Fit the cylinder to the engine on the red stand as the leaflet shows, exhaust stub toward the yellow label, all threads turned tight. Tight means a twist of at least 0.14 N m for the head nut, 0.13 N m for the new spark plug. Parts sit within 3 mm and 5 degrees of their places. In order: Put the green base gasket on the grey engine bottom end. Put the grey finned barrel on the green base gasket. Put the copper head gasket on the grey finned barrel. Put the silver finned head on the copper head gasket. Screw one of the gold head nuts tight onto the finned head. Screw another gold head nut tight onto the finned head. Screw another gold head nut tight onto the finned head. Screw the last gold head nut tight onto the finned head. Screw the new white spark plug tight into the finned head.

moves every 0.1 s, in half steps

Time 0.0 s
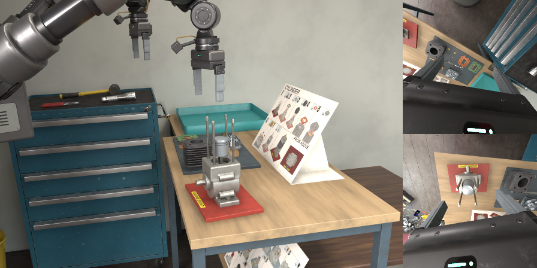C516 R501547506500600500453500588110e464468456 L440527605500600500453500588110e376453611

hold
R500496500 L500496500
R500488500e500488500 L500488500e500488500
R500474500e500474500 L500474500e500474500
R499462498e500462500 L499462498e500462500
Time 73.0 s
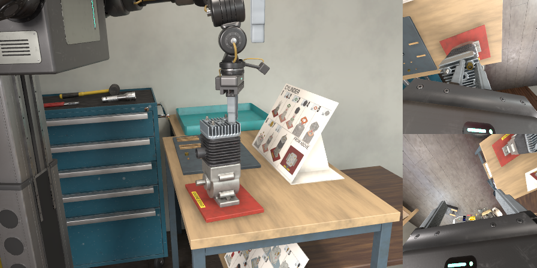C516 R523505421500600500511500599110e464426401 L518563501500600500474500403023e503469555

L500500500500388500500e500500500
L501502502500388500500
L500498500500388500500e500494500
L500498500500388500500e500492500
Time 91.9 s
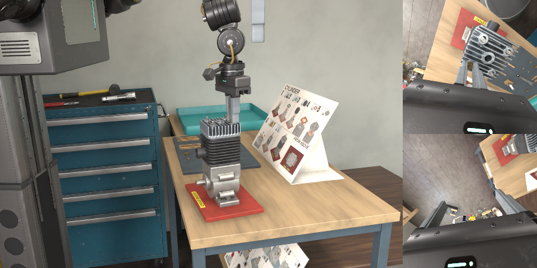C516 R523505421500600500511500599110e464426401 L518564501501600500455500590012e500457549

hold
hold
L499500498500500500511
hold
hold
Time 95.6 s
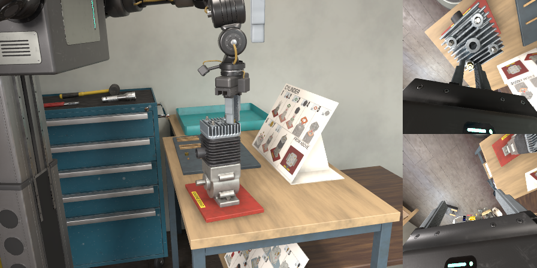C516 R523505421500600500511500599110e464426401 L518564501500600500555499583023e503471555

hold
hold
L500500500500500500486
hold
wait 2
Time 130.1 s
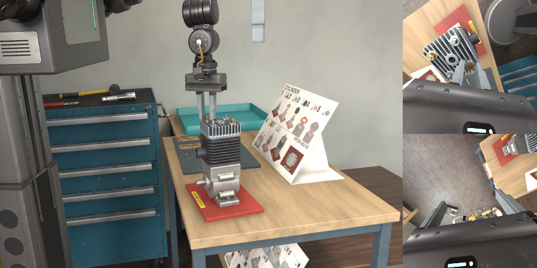C516 R523505421500600500511500599110e464426401 L500563511501600500407501536023e502457560

L500500500500388500500
L500500500500388500500
L500500500500388500500e504516507
L500500500500388500500
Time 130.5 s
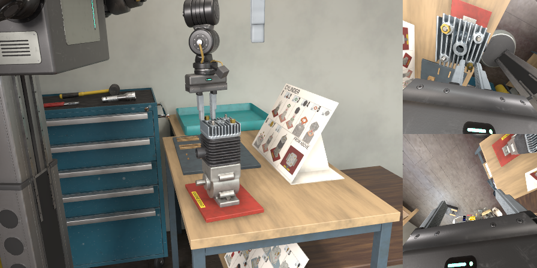C516 R523505421500600500511500599110e464426401 L500563511500600500409500458023e504461563

L500500500500388500500
L498500501500388500500
L500498500500388500500
L500500500500388500500e502516506
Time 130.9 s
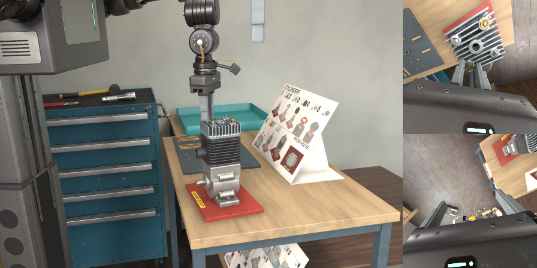C516 R523505421500600500511500599110e464426401 L500563511500600500467500406023e504466565

L500500500500388500500
L497500500500388500500
L498500501500388500500e500502500
L500500500500388500500e499492496
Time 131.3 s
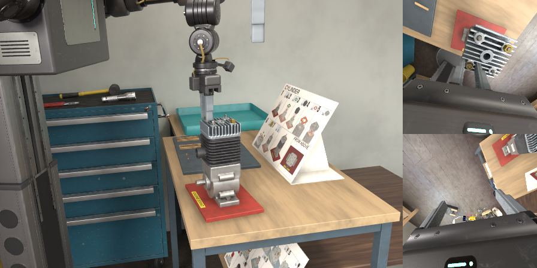C516 R523505421500600500511500599110e464426401 L500563511500600500545500411023e505469566

L500500500500386500500
L499500498500386500500e501506502
L500500500500388500500e499494496
L500500500499388498500
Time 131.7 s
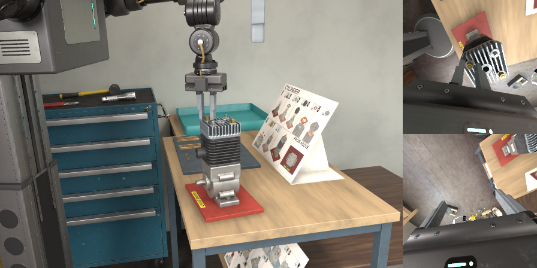C516 R523505421500600500511500599110e464426401 L500563511500600500596500471023e505468565

L498500501500388500500e501502504
L498500501500388500500e500494500
L501500502500388500500
L500498500500412500500
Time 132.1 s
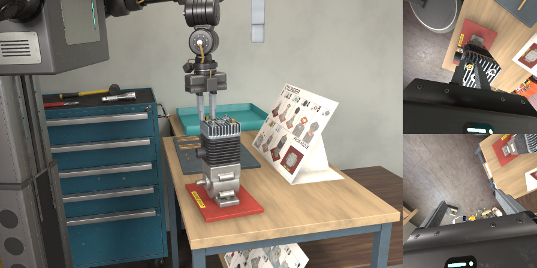C516 R523505421500600500511500599110e464426401 L500563511501600500587499549023e505468565

L500498500500454500500
hold
hold
hold
L500500500500500500486
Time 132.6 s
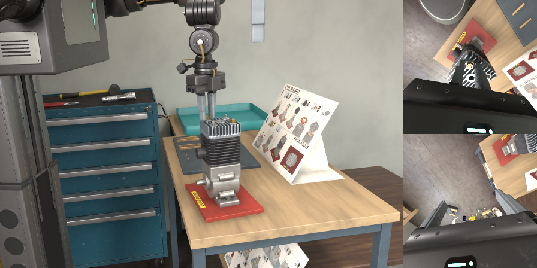C516 R523505421500600500511500599110e464426401 L500563511501600500575499566023e505470566

hold
hold
hold
L500500500500524500500e499490496
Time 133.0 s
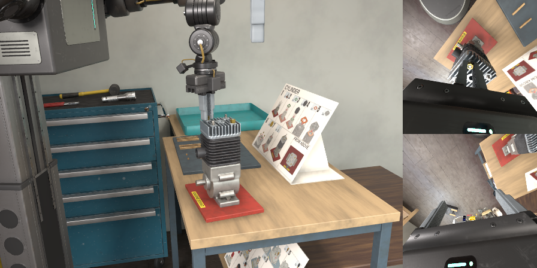C516 R523505421500600500511500599110e464426401 L500563511500600500575500566012e505470566

L500500500500568500500
L500500500500600500500
L500500500500612500500e498480494
L501500502500614500500
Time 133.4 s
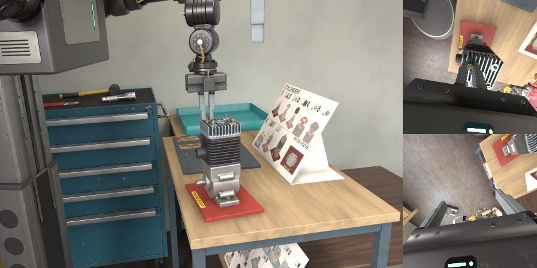C516 R522505421500600500511500599110e464426401 L500563511500600500599500511012e504466565

L501500502502612499500
L501500502502610499500e496478490
L501500502502612499500
L501500502500614500500e494474487
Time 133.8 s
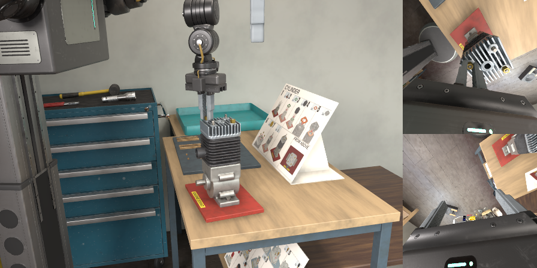C516 R522505421500600500511500599110e464426401 L499563511500600500577500436012e504462563

L501500502500612500500
L503500500502610499500
L503500500502612499500
L503500500500614500500e494478487
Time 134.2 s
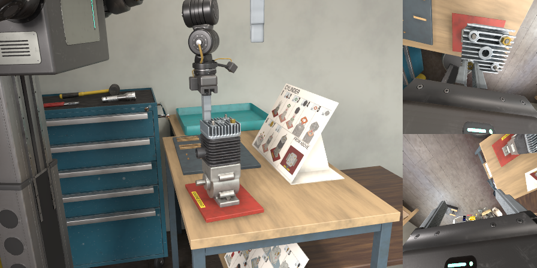C516 R522505421500600500511500599110e464426401 L499563511500600500517500401012e503458561

L503500500500612500500
L503500500500612500500e491474484
L503500500500612500500
L502500499499612498500
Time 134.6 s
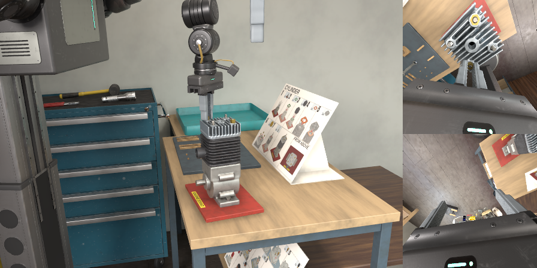C516 R522505421500600500511500599110e464426401 L499563511500600500433500426012e501453558

L502500499499612498500e498496494
L502500499502612499500
L502500499500612500500e499500496
L502500499500614500500e501504502
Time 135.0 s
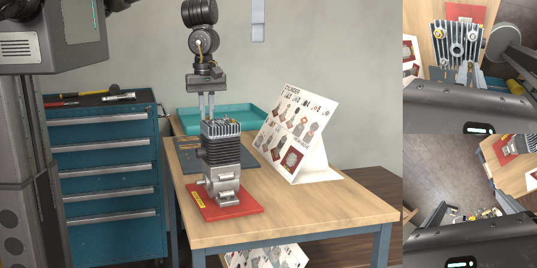C516 R523505421500600500511500599110e464426401 L500563511500600500400500497012e501452556

L502500499500612500500
L500500497500612500500e503508503
L500500497500612500500
L500500497500614500500
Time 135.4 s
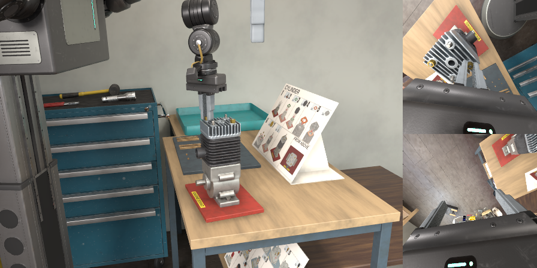C516 R523505421500600500511500599110e464426401 L500564511500600500422500562012e501452557

L499500498500614500500
L499500498500588500500
L499500498500544500500
hold
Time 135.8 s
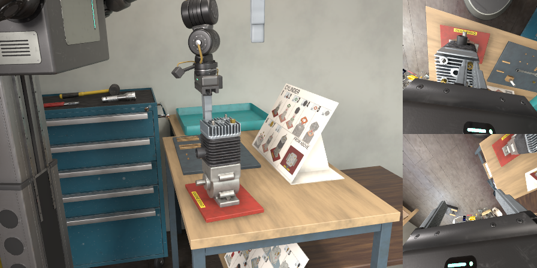C516 R523505421500600500511500599110e464426401 L500564511501600500480500598012e500450555

L500500500500502500500
hold
hold
L499500498500498500511
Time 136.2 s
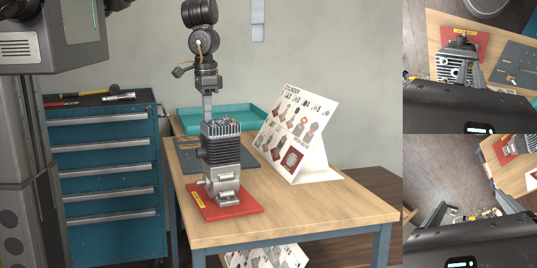C516 R522505421500600500511500599110e464426401 L500564511501600500482500598012e500450555

hold
L500500500500500500500
hold
L498500501500476500500
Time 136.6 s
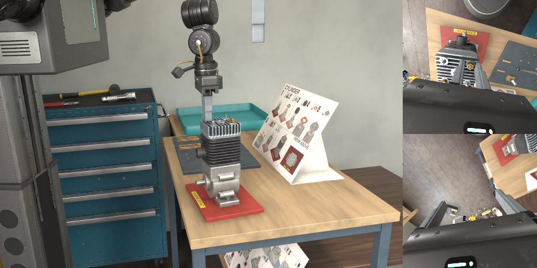C516 R523505421500600500511500599110e464426401 L500564511501600500481500598023e500450555

L498500501500434500500
L500500500500400500500e506516510
L500500500500388500500
L500500500500388500500
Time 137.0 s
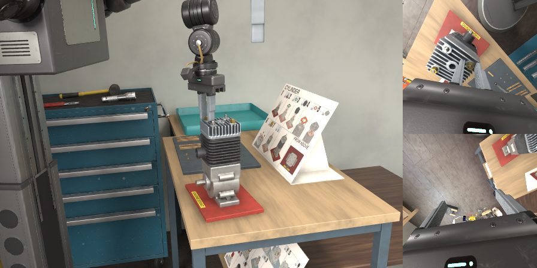C516 R523505421500600500511500599110e464426401 L500564511500600500428500570023e501453557

L500500500499390498500
L500500500499388498500e506518513
L498500501500386500500
L498500501500388500500
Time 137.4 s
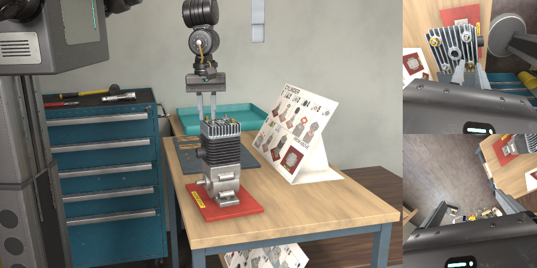C516 R523505421500600500511500599110e464426401 L500564511501600500400501507023e502457560

L500500500500388500500
L502500499499388498500
L500500500499388498500e504518507
L498500501500388500500
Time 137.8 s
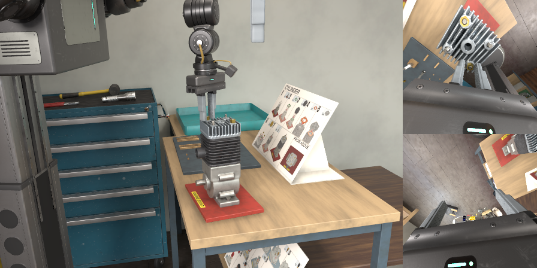C516 R523505421500600500511500599110e464426401 L500564511501600500433501426023e504462563

L500500500500388500500
L500500500500388500500
L500500500500388500500e502518506
L500500500500388500500
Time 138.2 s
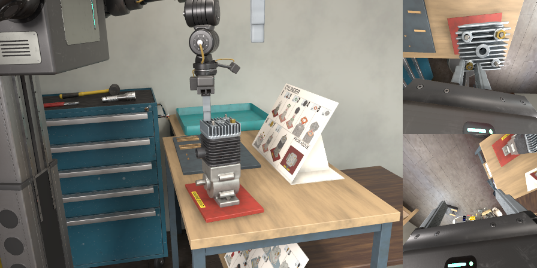C516 R523505421500600500511500599110e464426401 L500564511500600500507500400023e504466564

L498500501500388500500
L498500501499388498500e501518504
L500500500499388498500e500496500
L500500500500388500500
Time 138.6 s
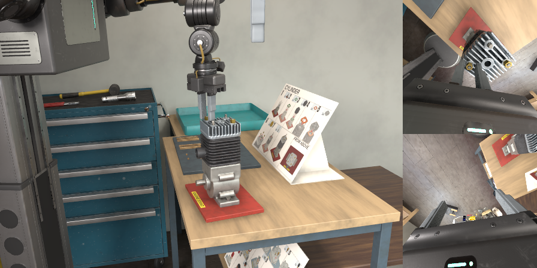C516 R523505421500600500511500599110e464426401 L500564511501600500577499436023e505468565

L500500500500388500500e501506502
L500500500500388500500e500498500
L500500500498388501500e499492498
L497500500498388501500
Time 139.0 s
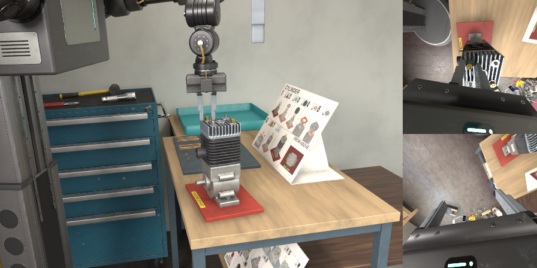C516 R523505421500600500511500599110e464426401 L500564511501600500600499501023e505468565

L498498501500388500500e500506500
L498500501500410500500e499492496
L500500500500454500500
hold
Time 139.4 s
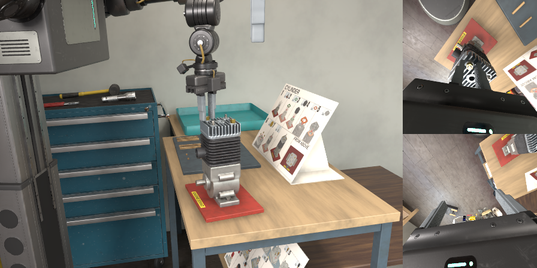C516 R523505421500600500511500599110e464426401 L500564511500600500576500565023e505468565

hold
hold
L500500500500500500486
hold
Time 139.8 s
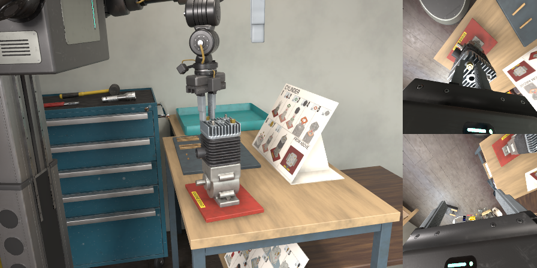C516 R523505421500600500511500599110e464426401 L500564511500600500575500566023e505468565

hold
hold
hold
L500500500499500498496
L500500500499524498500
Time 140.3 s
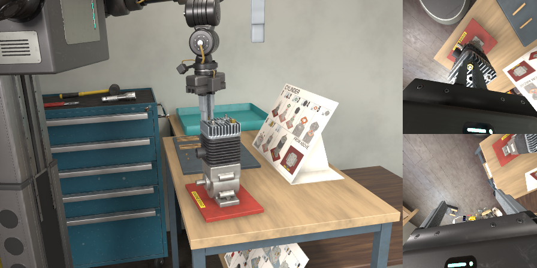C516 R523505421500600500511500599110e464426401 L500564511500600500576500565012e505468565

L500500500500562500500
L500500500500592500500e498478494
L500500500502602499500
L501500502502604499500
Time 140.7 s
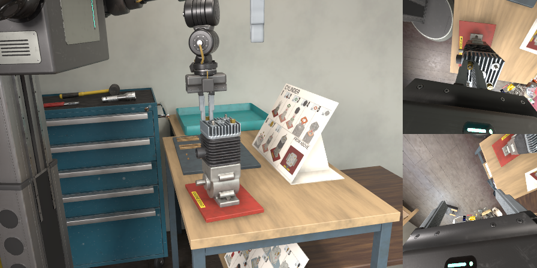C516 R522505421500600500511500599110e464426401 L500564511500600500599500515012e504465564

L501500502500604500500
L501500502500606500500e495478488
L501500502502606499500
L501500502502604499500
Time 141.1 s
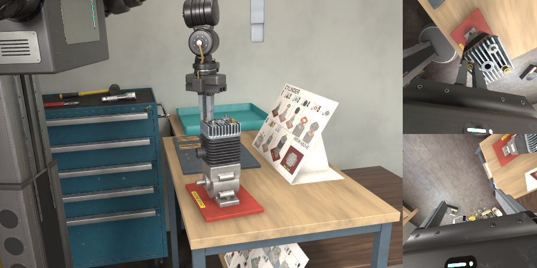C516 R522505421500600500511500599110e464426401 L499564511500600500577500436012e503461562

L501500502502604499500
L501500502500604500500e493474485
L503500500500604500500
L503500500502604499500
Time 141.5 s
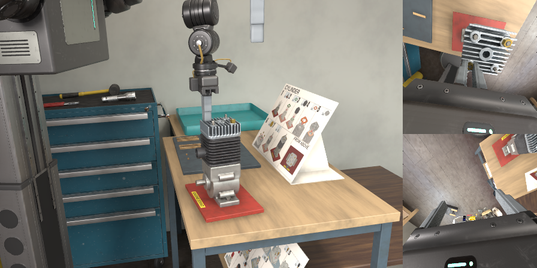C516 R522505421500600500511500599110e464426401 L499564511500600500512500401012e502456560

L503500500502604499500
L503500500500604500500
L503500500500604500500e491478484
L502500499500604500500e496490493
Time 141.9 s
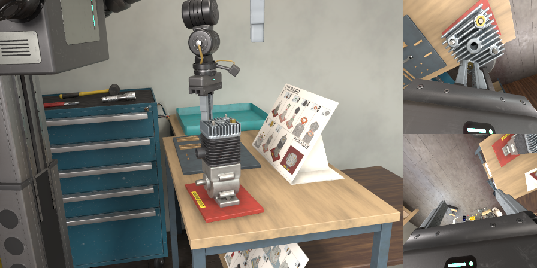C516 R522505421500600500511500599110e464426401 L499564511500600500441500419012e501453557

L502500499502604499500
L502500499500604500500e500498500
L502500499500606500500e502504506
L502500499500582500500
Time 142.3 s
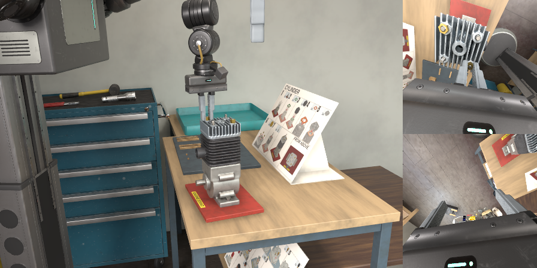C516 R522505421500600500511500599110e464426401 L500564511500600500402500479012e501453557

L502500499499544498500
hold
hold
L502500499500526500500
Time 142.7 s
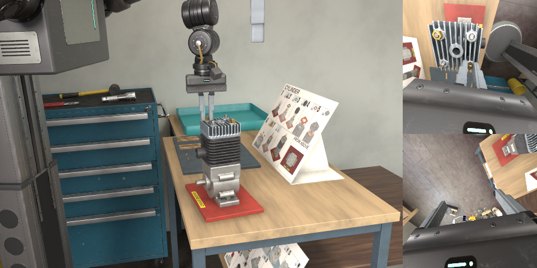C516 R522505421500600500511500599110e464426401 L500564511500600500401500490012e501453557

L502500499500550500500
L502500499500562500500e500502500
L502500499500564500500e504508507
L502500499500564500500
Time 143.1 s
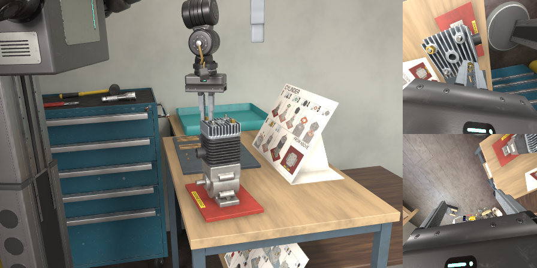C516 R522505421500600500511500599110e464426401 L500564511500600500404500528012e501453557

L502500499500564500500
L502500499500564500500
L502500499500564500500e502504506
L500500500500566500500
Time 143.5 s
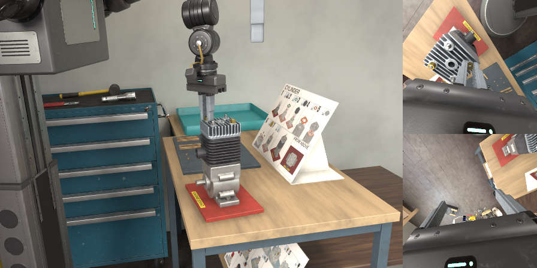C516 R522505421500600500511500599110e464426401 L500564511500600500429500570013e501452557

L500500500499560498500
L500500500499540498504
hold
hold
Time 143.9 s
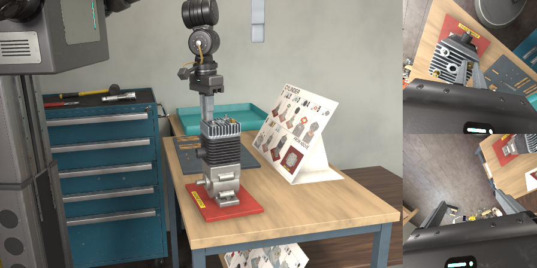C516 R523505421500600500511500599110e464426401 L500564511500600500447500585014e501452557

hold
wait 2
L499500498500502500510
hold
L500500500
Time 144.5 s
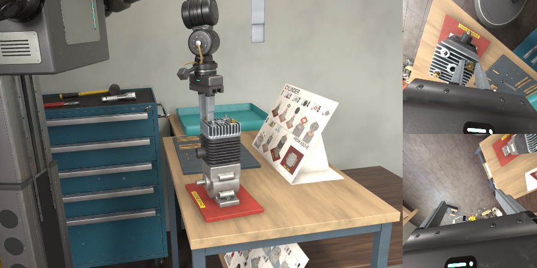C516 R523505421500600500511500599110e464426401 L500564511500600500447500585024e501452556

hold
L501486504500496500500
L501464507500494500500
L503446524500486500500
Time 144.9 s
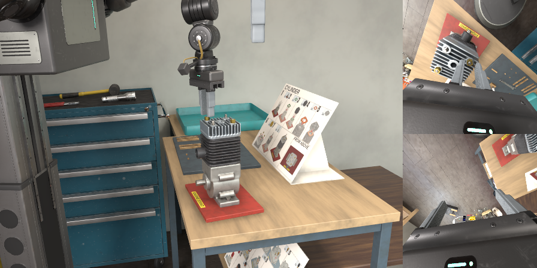C516 R523505421500600500511500599110e464426401 L500559512500600500445500584024e500449558

L504440550500472500500
L507452578500462500500
L508474594500460500500
L511496601500460500500e502508606
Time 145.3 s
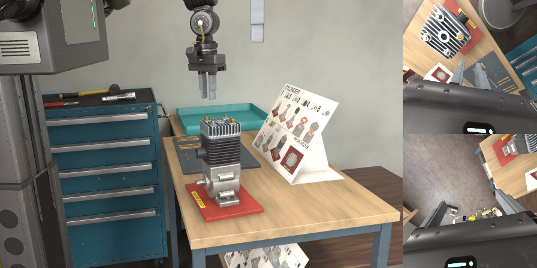C516 R522505421500600500511500599110e464426401 L501551528501600500425501566024e499442573

L510512600501460502500e504532608
L510526597501460502500e501542605
L510532597500460500500e494548603
L509536593500460500500e490554601
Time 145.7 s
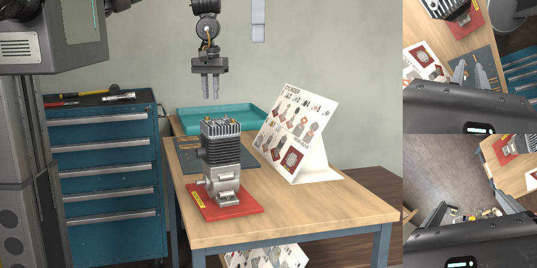C516 R523505421500600500511500599110e464426401 L504556548500600500409501542024e499450596

L508540594500460500500e483562602
L510542594500460500500e476558595
L509544593500460500500e471548586
L509544590502460499500e467554581
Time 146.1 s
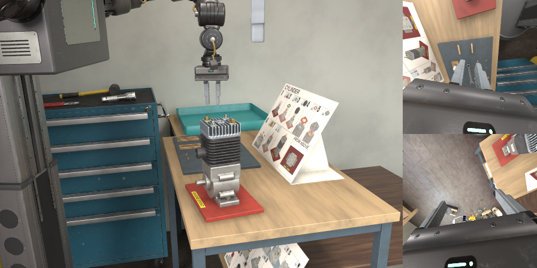C516 R523505421500600500511500599110e464426401 L505565568500600500401500514024e494461616

L511546589502460499500e463554577
L509546590500460500500
L509544590500460500500
L508544588500462500500e458538558
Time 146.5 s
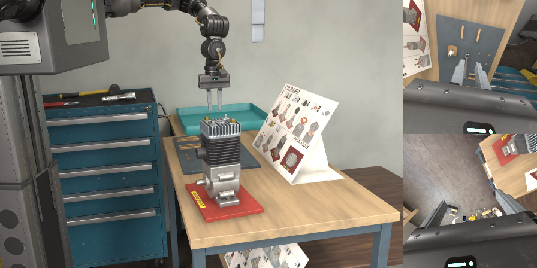C516 R523505421500600500511500599110e464426401 L507575586500600500401500485024e486471631

L509546590500462500500e455544555
L511548591502460499500
L509546590502460499500
L510544587499460498500
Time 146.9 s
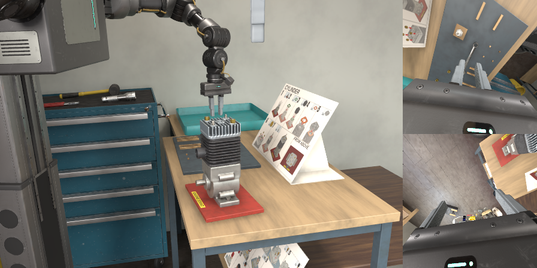C516 R523505421500600500511500599110e464426401 L509584603500600500408500461024e477479641

L509546590499460498500
L509548590502460499500
L508550588502460499500
L510552584500460500500
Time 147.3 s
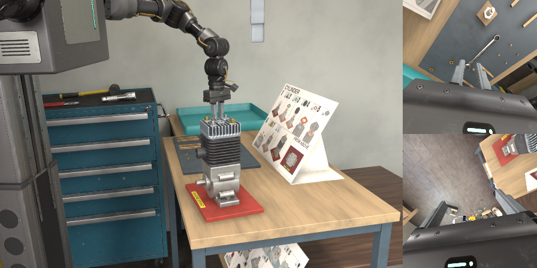C516 R523505421500600500511500599110e464426401 L511595624500600500425500434024e471485646

L510554584500460500500
L510558581502460499500
L507564576502460499500
L505562557499466498500
